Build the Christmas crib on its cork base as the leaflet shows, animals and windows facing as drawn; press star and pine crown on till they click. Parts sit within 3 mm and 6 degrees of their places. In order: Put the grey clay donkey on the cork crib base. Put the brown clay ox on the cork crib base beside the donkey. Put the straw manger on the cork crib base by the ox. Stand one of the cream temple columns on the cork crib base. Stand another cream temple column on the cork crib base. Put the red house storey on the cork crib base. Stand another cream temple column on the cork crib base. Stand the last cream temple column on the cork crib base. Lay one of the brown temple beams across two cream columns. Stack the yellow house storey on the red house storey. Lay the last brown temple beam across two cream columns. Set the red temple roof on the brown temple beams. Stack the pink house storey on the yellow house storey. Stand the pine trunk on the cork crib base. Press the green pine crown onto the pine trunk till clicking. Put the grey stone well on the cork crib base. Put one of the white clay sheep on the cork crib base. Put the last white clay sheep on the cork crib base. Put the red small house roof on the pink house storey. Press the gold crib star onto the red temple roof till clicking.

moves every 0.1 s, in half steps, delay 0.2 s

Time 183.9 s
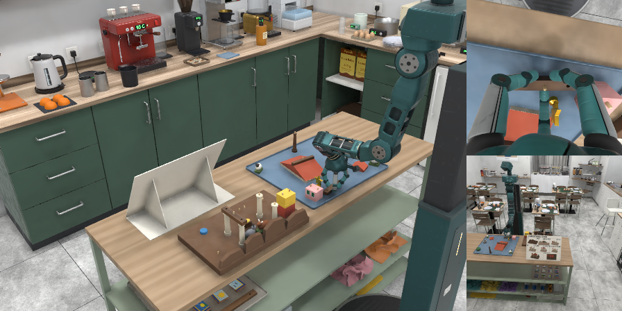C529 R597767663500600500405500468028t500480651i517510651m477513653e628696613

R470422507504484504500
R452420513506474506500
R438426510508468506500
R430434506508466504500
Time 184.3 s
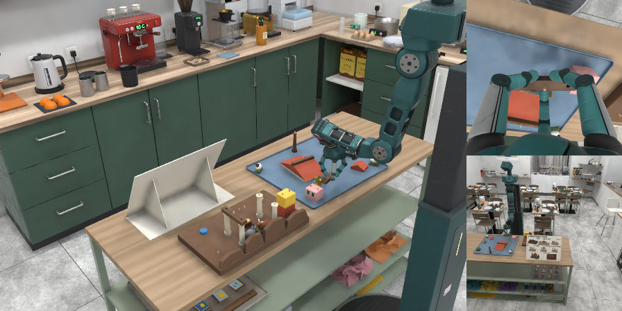C529 R592753663498600502408499461028t500480651i517510651m477513653e628697613

R428442496506464504500
R424446488504462502500
R423452478502462500500
R423458468500462500500
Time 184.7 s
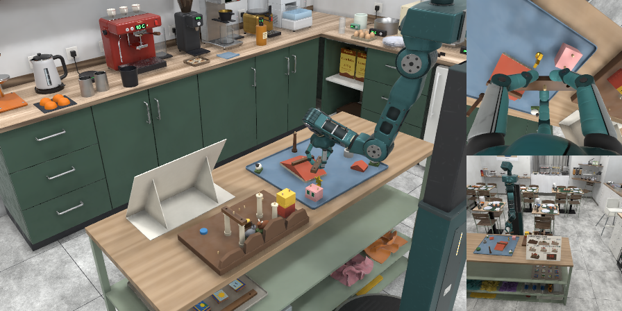C529 R578739664494600506421499439028t500480651i517510651m477513653e622695614

R423466456498462498500
R424470448498462498500
R426474440498464496500
R430478432496464496500
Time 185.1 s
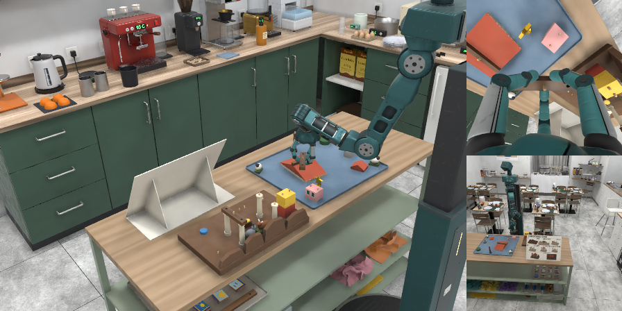C529 R562731657494600504441500419028t500480651i517510651m477513653e613693615

R434482424494462494500
R438486418494462494500
R438490420496464496500
R440494424496464500500
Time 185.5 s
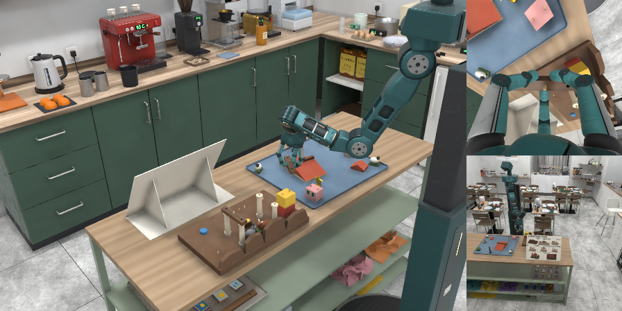C529 R547726642498600501464500407028t500480651i517510651m477513653e604690612

R442496424498462502500
R444498422498462502500
R448502418498462500500
R452508417498464502500
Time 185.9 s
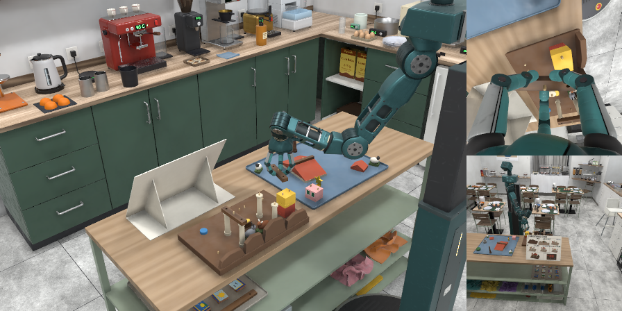C529 R534725625499600499491499400027t500480651i517510651m477513653e597687606

R460516425500470502500
R468522439500476502500
R483528462498484502500
R494530484
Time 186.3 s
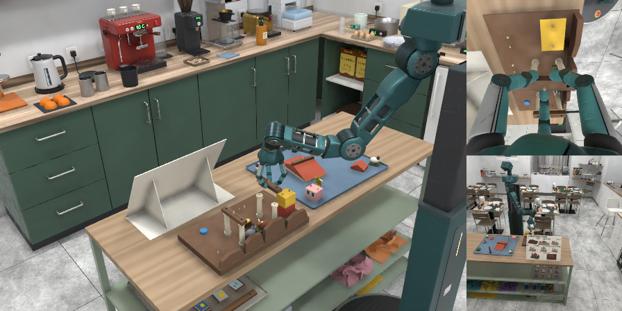C529 R525727609499600498515498401027t500480651i517510651m477513653e593684599

R500522498
R500508500500500500500
hold
hold
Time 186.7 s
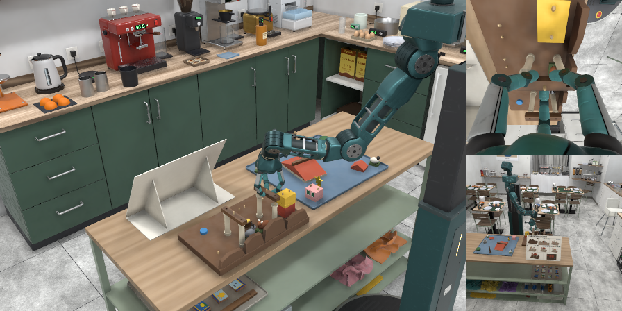C529 R523733606499600497520498402027t500480651i517510651m477513653e592684597

hold
R500504504
R500508504
R502510504
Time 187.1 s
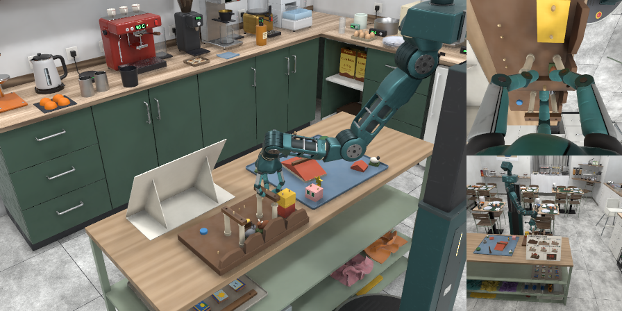C529 R523733605499600498520498402027t500480651i517510651m477513653e592684597

R500510502500500502500
R500512500
R500512498
R502510500
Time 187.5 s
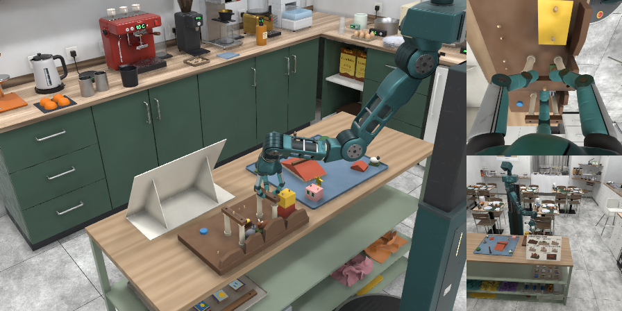C529 R523735606498600497520498402027t500480651i517510651m477513653e593684598

R500510500
R500510500
R500508500
R500506500
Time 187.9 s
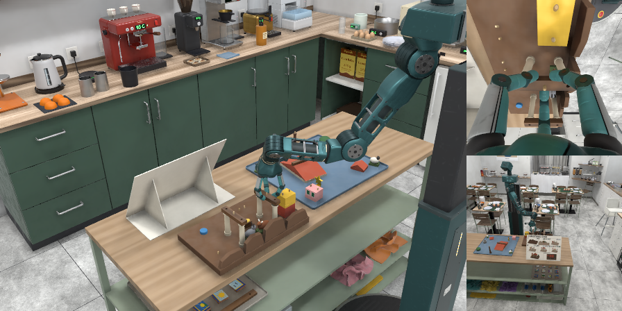C529 R523737606498600498520498402027t500480651i517510651m477513653e593684598

hold
hold
hold
Rt500502499i497498498m509495496
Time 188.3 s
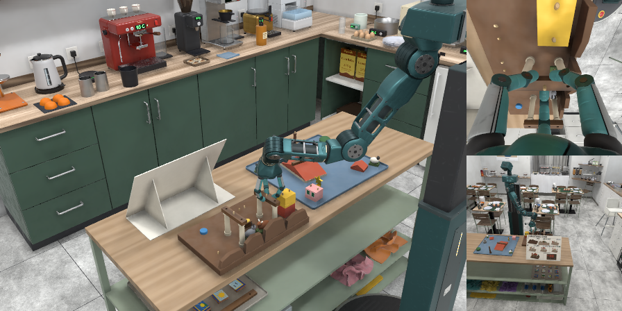C529 R523738606498600498520498402027t500480651i517510651m477513653e593684598

Rt500497500i502501500m504498498
Rt500491501i508505501m498501499
Rt500489502i510506502m496502500
Rt500490501i510506501m496503500
Rt500495501i506503501
Rt500499500i502501500
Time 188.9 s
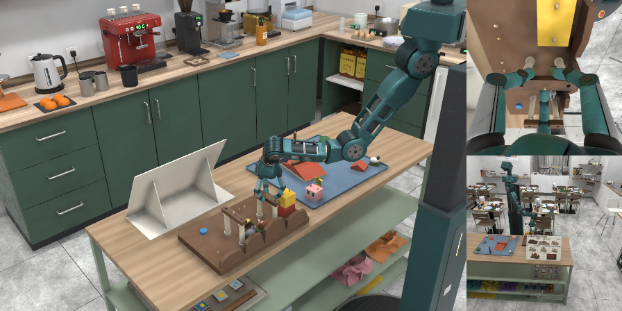C529 R523738606498600498520498402041t500471652i524514652m475515652e593684598

hold
R502492500
R502476502
R500464514500504500500
R497462536500508500500
